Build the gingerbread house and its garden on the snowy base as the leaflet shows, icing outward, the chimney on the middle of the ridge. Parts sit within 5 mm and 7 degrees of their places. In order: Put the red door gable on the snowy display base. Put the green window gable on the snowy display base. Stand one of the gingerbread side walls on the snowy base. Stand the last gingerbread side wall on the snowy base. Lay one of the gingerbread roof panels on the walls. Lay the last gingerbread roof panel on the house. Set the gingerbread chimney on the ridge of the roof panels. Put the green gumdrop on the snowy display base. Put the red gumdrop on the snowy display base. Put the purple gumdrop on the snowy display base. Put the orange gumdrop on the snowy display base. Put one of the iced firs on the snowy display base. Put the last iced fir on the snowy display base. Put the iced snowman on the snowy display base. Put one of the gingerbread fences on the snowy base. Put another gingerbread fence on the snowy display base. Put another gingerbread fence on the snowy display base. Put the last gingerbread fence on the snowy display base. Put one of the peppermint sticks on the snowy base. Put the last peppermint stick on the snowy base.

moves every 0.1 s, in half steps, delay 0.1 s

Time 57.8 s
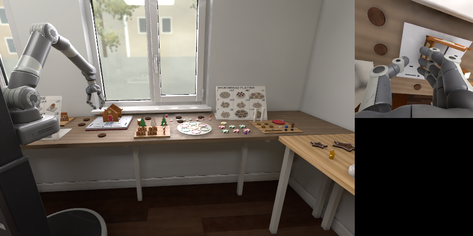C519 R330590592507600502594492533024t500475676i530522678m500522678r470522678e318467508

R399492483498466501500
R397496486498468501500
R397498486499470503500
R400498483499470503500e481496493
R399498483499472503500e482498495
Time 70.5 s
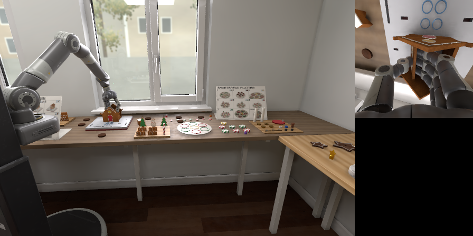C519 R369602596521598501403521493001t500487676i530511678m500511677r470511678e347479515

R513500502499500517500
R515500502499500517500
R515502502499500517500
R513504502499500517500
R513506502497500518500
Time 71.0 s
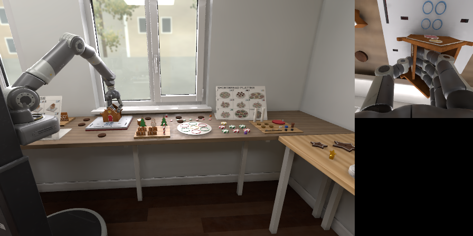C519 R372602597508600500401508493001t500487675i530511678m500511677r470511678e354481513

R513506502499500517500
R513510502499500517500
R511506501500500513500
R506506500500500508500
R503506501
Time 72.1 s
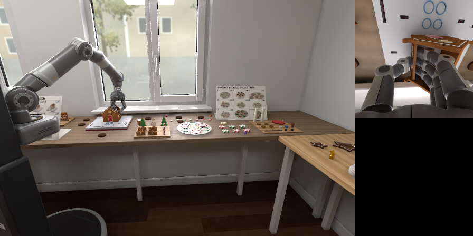C519 R375604597492600499401492493001t500487676i530511678m500511677r470512678e363488513

Rt500498500i500502500m500501500r500501500
Rt500498500i500503500m500503500r500503500
Rt500497500i500504500m500504500r500504500
Rt500492500i500509500m500508500r500509500
Rt500492500r500507500
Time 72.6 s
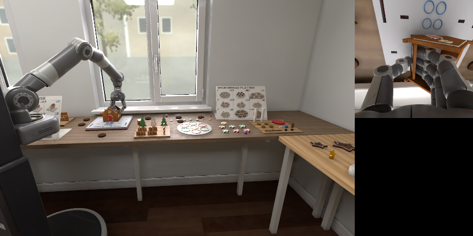C519 R375604597492600499401492492011t500482676i530517678m500517678r470517678e363488513

hold
Ri500502500
hold
hold
R500490500
R498478501
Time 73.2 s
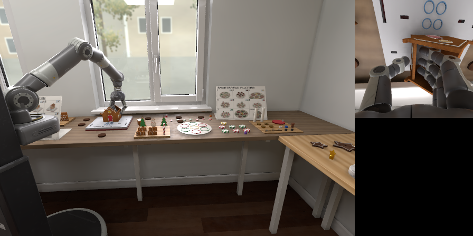C519 R375604597492600499401492492022t500476676i530522678m500521678r470522678e363487513

R494460500500498500500
R485446500500492500500
R467440502500484500500
R446436502499476498500t500499500i500501500m500501501r500501500
R425442502499470498500
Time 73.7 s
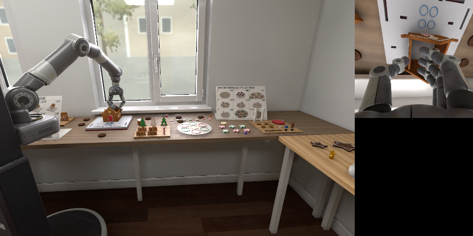C519 R370591597492600499402492484022t500476676i530522678m500521678r470522678e358480509

R411450503500466500500m500501500
R406460502500464500500
R402466501500466500500
R398474500500468500500
R395482499500468500500e471488503
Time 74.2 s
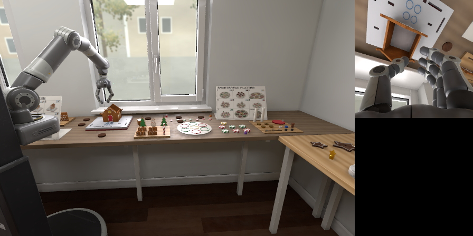C519 R344578598494600497412493453024t500475676i530523678m500522678r470522678e348473507

R395488499500468500500e473492506
R397490498500468500500e469496509
R394494497500468500500e468498512
R394496497500468500500
R394500497500470500500
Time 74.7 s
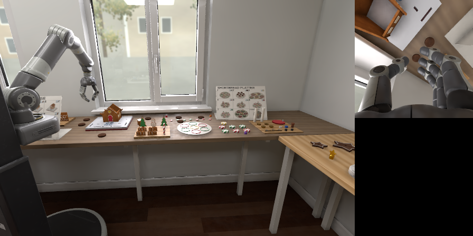C519 R315576597496600496431494428024t500475676i530523678m500522678r470522678e339472510

R396504497500470500500
R396506497500468500500
R396508495500466500500
R397514492500466500500
R398518494500464500500
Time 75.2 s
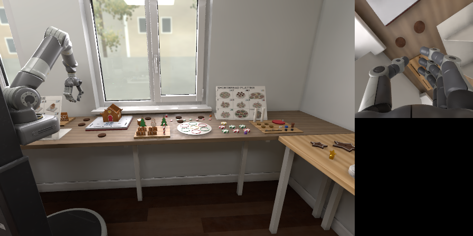C519 R289577596498600495454494411024t500475676i530523678m500522678r470522678e331474516

R398522494501462502500
R401530493501462502500
R410538492500462500500
R419546494500462500500
R438550496501468502500
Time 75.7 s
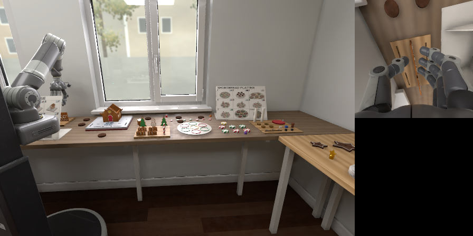C519 R259586593500600493493493400024t500475676i530523678m500522678r470522678e316484527

R460550498501478502500
R481538500501488502500
R494526500
R500514500500498500500
hold
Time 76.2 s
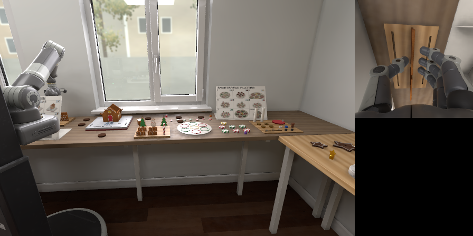C519 R251596593500600493507493401024t500475676i530523678m500522678r470522678e312490530

hold
hold
R500508500t500501500i500498500m500499500r500499500
R499518498
R499532498
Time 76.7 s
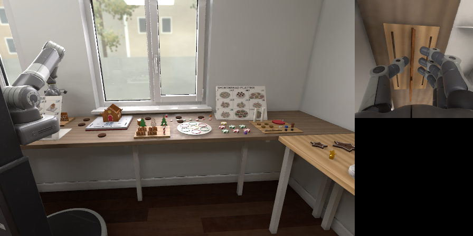C519 R251598593501600493508493401024t500475676i530522678m500522678r470522678e312491531

R500538500r500499500
R498534501
R498522501
R500510500
hold
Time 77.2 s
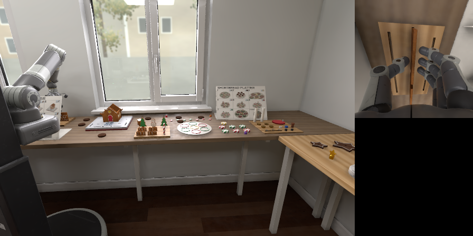C519 R250606593501600493508493401022t500476676i530521678m500521678r470521678e311494533

hold
Rt500505500i500495500m500496500r500495500
Ri500494500m500495500
Rt500505500i500494500m500495500r500495500
Rt500505500i500494500m500495500r500494500
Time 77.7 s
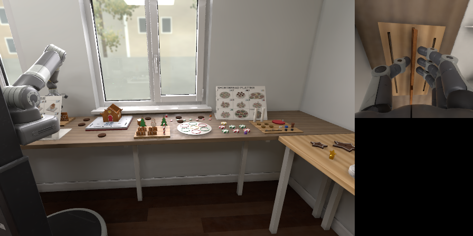C519 R250606593501600493508493401013t500481676i530515678m500517678r470516678e311495533

Rt500505500i500494500m500495500r500495500
Rt500505500i500494500m500495500r500494500
Rt500503500i500498500m500495500r500494500
Rt500500499i500499499m500495500r500499500
Rt500502499i500497499m500499500r500498499
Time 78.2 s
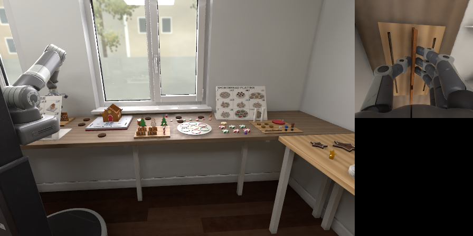C519 R250606593501600493508493401004t500483677i530511679m500511679r470511679e311495533

Rt500510496i500494497m500497498r500495497
Rt500517493i500491497m500494497r500492497
Rt500521491i500489496m500491496r500489496
Rt500520491i500489496
hold
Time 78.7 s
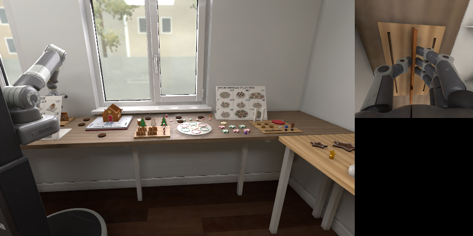C519 R250606593501600493508493401001t500486676i530510679m500510678r470510678e311495533

Ri500488495r500489495
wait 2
R500492500
R500482500
R502466499502502499500
R502454499502506499500
R506452498501514496500
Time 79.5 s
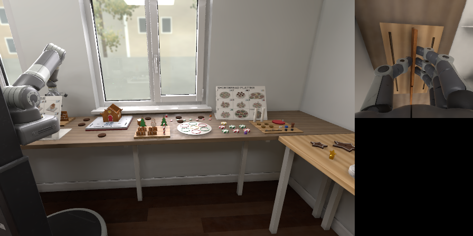C519 R251603593501600494507494400001t500486676i530510678m500510678r470510678e312492532

R510460497500524494500
R511470496501536491500e494482487
R520476496503546489500
R528476496504552486500
R532476496506556486500
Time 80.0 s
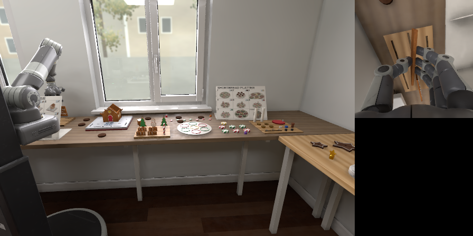C519 R254592592506600495479496402001t500486676i530510678m500510678r470510678e310486528

R538476494508560485500
R544476493509562482500
R548476493512562484500
R550478493512560486500
R556478493514560485500
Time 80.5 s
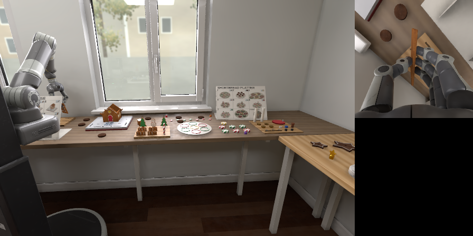C519 R267585591518598497425512435001t500486676i530510678m500510678r470510678e308477520

R559478494516562483500
R560478492516562485500
R560478492519560486500
R565478493521558485500
R565478493521558485500
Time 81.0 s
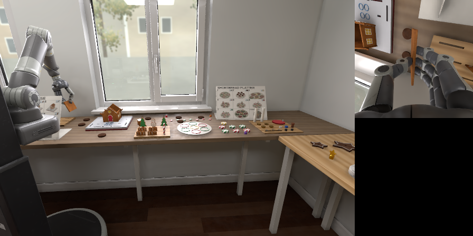C519 R282580589529596498405529485001t500486676i530510678m500510678r470510678e307471514

R565478494522560485500
R567478494525560486500
R569480493526558488500
R569478493527556485500
R568478496529556485500
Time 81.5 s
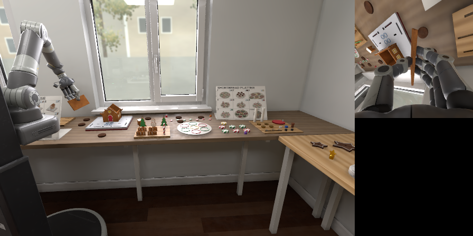C519 R301574588540591500419536545001t500486676i530510678m500510678r470510678e308466507

R568480496529556487500e509488482
R570480495532554488500
R572482496534554487500
R566482498534554487500
R566482498536552487500
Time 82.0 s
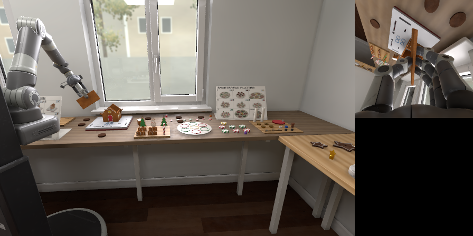C519 R321568587552586502460523589001t500486676i530510678m500510678r470510678e309462502

R566484498538550488500
R565486499538550488500
R563490501538550488500
R560492504541550489500
R558494505543548489500
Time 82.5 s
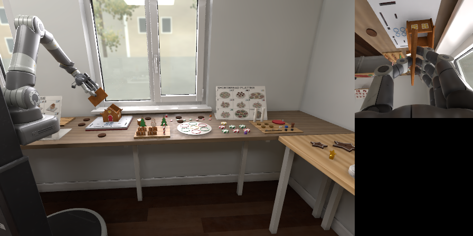C519 R341564587563578503514485598001t500486676i530510678m500510678r470510678e310461500

R556498506545546488500
R552506507545546488500
R547512510545544490500
R544518514547542490500
R540524515549542489500
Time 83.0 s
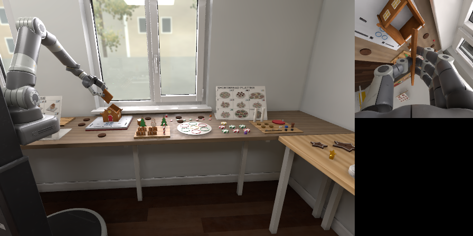C519 R355565589571571504547449572001t500486676i530510678m500510678r470510678e309463503

R530532516547540490500
R523540520545536490500
R518546517542530493500
R512546517536526493500
R506544513525518494500
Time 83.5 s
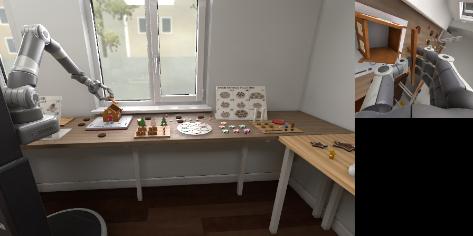C519 R363575594578562506559423523001t500486676i530510678m500510678r470510678e306470512

R501544510518510497500i500489495m500490495e498526528
R501534504510506499500
R502522499
R500510500
hold
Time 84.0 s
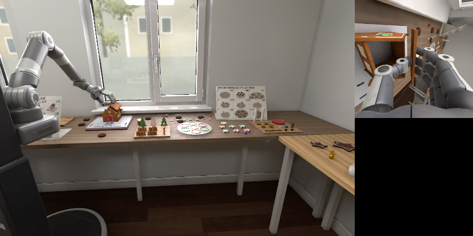C519 R364585596581559506559419505001t500486676i530510678m500510677r470510678e305477519

hold
hold
hold
R497504499499500498500
R497508499501500496500
R498508501
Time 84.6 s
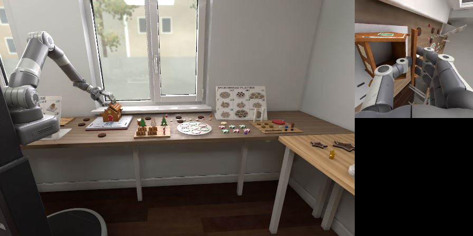C519 R364585596581559506558419505001t500486676i530510678m500510677r470510678e305477520

R498508501501498496500
R500508500
R499510498
R499510498
R500510500
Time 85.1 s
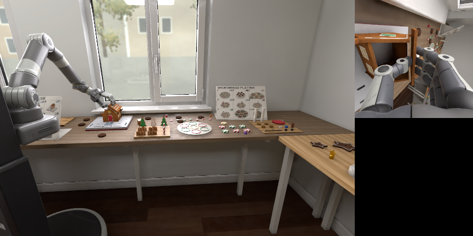C519 R364588596583556507556417505001t500486676i530510678m500510677r470510678e303479521

R500508500
R500508500
R500506500
R500504500
hold
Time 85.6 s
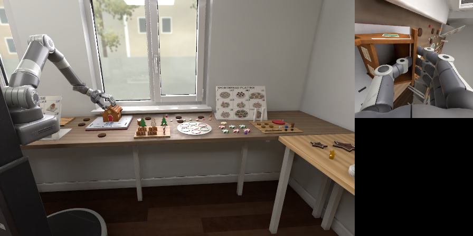C519 R364590596583556507556417505001t500486676i530510678m500510677r470510678e303481522

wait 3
Rt500509496i500494498m500495498r500495498
Rt500501500i500499500m500499500r500499500
Rt500499500i500501500m500501500r500501500
Rt500497500i500503500m500503500r500503500
Rt500496499i500504499m500504499r500504499
Rt500492499i500509499m500508499r500509499
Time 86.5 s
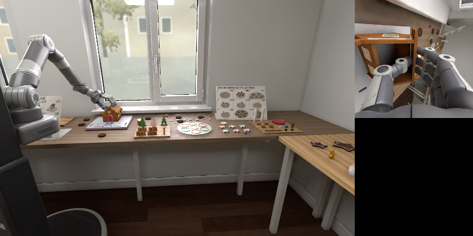C519 R364591596582556507556417505006t500483676i530513679m500513678r470513679e303481522

Rt500491500i500511500m500510500r500511500
hold
Rt500497500i500504500r500504500
Rt500499500
R497498499
R493496498
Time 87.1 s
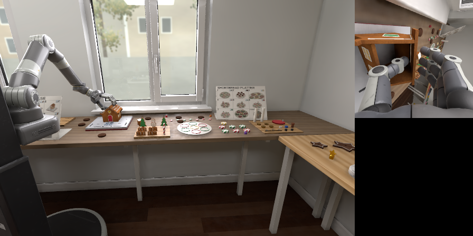C519 R364591596582556507556417505025t500475676i530523678m500523678r470523678e303481522

R487492498
R480486498
R475480499
R472476498
R477470499
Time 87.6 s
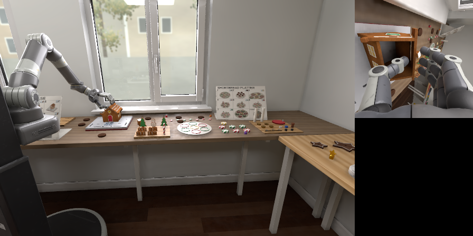C519 R360587596582556507556417505025t500475676i530523678m500523678r470523678e301479520

R483464499
R489466497
R493474498
R496484501
R500494500
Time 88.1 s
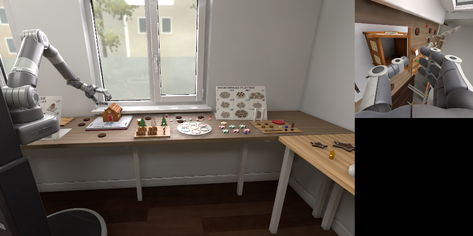C519 R355579595582556508556417505025t500475676i530523678m500523678r470523678e300475516

hold
R500500500
hold
R500500500t500495501i500505501m500505501r500505501
Rt500471505i500529504m500529504r500529504
Rt500439499i500560499m500554501r500560499
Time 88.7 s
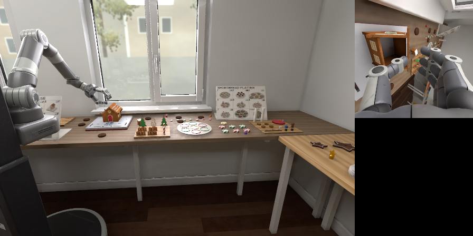C519 R355578595582556507556417505042t500467678i530532680m500532680r470532680e300474516

Rt500424486i500580484m500576487r500580484
Rt500433477i500557483m500564480r500557483
Rt500458479i500535484m500539482r500535484
Ri500517489m500518488r500517489
Rt500491493r500509494
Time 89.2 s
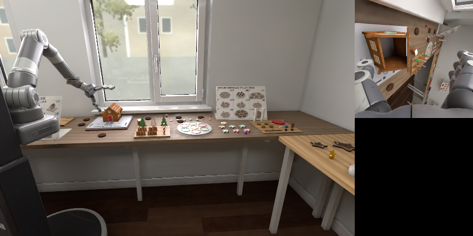C519 R355578595583556507556417505152t500385660i530615663m500615662r470615663e300474516

hold
Rt500497497i500501499
hold
R497500499498498501500t500511509i500490506m500491506r500491505
R489500499494496502500t500513511i500487509m500487509r500487508
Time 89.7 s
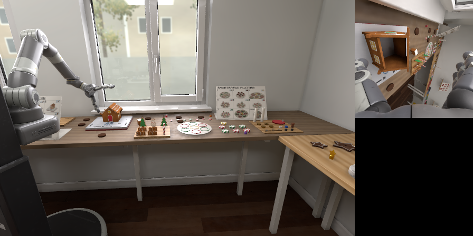C519 R355578595582556507556417506152t500382658i530616661m500615662r470616662e300474516

R479498498489490504500t500513510i500488508r500488508
R463498497481482506500t500511508i500492505m500493505
R450498495475474508500t500505504i500493505m500494504r500495504
R437498494471466509500t500503503i500495504r500495504
R424498492467462508500t500501501i500499501m500498501r500498501
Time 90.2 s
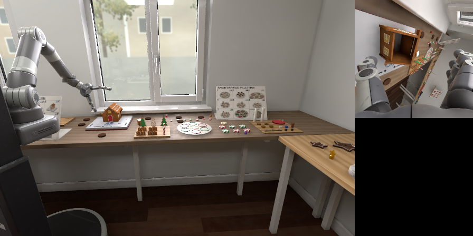C519 R343578594577563512556424533152t500396669i530602672m500601672r470603671e299470511

R414500491463458509500t500509505i500495502m500495503r500494503
R406500494463454509500t500502501i500498501m500499500r500498501
R403502492464452507500
R401502493466452506500m500502499
R401504493468452506500
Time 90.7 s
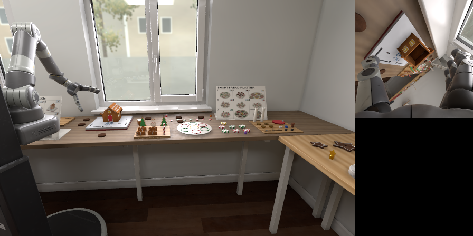C519 R319579592566572520538445574152t500399671i530599673m500598673r470600673e298467506

R401504493470450505500
R401504491472450504500
R401504491474452504500
R401506491476452503500
R399506492478450503500
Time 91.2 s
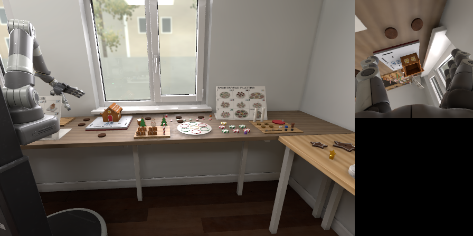C519 R288580590551581528492472596152t500398671i530599673m500600672r470600673e295465503

R399506492480448502500e495504504
R403506490481448500500
R405508492481448500500
R401508491483448499500
R400510489487446498500
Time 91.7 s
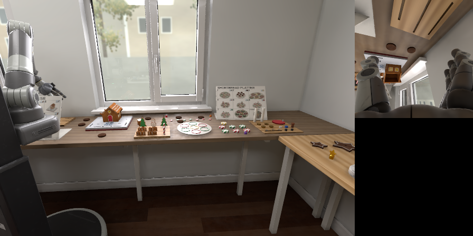C519 R263582587537586534449488585152t500398671i530599673m500600672r470600673e293466503

R402512488489444497500
R402514488489442497500
R405516490491442497500
R407518489492440496500
R410520488494440495500
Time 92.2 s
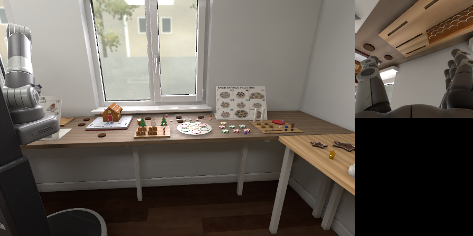C519 R235586584520589540411499546152t500398671i530599673m500600672r470600673e287470506

R419522489496440495500
R430522490499444496500
R443524491501450496500
R453526491501456496500
R465530496503464497500e499516517
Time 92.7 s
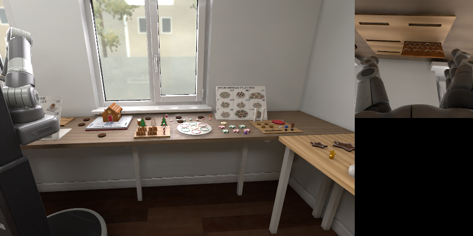C519 R214593581503590544400506494152t500398671i530599673m500600672r470600673e283475510

R479534498504474499500
R489540499502486499500
R494536502500494500500
R497530503
R501518502
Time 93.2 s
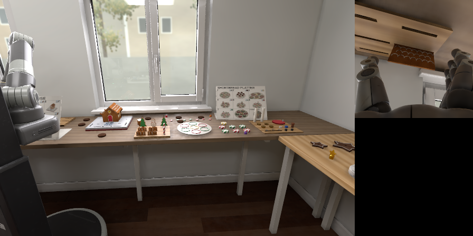C519 R209603582497589545403508477152t500398671i530599673m500600673r470600673e280481514

hold
hold
hold
hold
R499506504
R501514510500498500500
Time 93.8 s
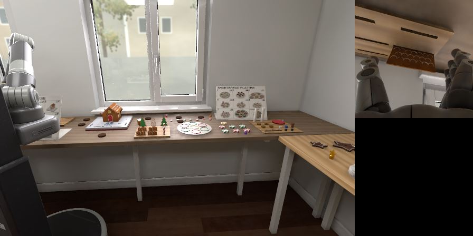C519 R209604582497589545403508477152t500398671i530599673m500600673r470600673e280481515

R500524515
R502528518
R500526515
R499516511
R501508504
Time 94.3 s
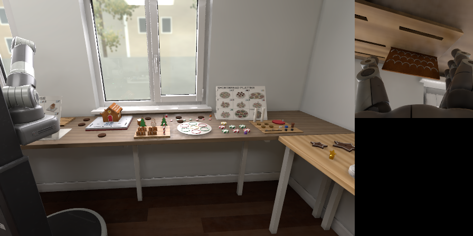C519 R209611586496589545403508476152t500398671i530599673m500600673r470600673e279485518

hold
hold
Rt500505503i500496503m500496503r500496503
Rt500512505i500488505m500488505r500489505
Rt500512505i500487505m500488505r500488505
Rt500509503i500489503m500489503r500489503
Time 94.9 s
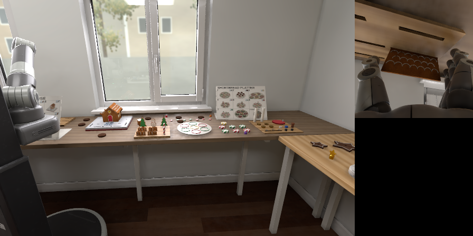C519 R209611586496589545403508476152t500405674i530592677m500592676r470593676e278486518

Rt500502501i500488500m500489501r500489501
Ri500488500m500487500r500487500
Rt500503500i500489500m500488500r500488500
Ri500488500m500488500r500501500
Rt500500501i500488500m500488500
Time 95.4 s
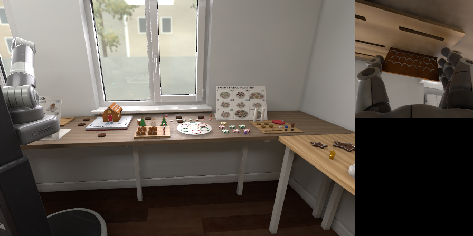C519 R209611586496589545403508476140t500410675i530573678m500573678r470579677e278486518

R500498500i500489500m500488500
Rt500505501i500501500m500501500r500495501
Rt500512502i500502500m500502500r500493501
R500500500t500515503i500500501m500500501r500490502
Rt500513503i500497501r500489502
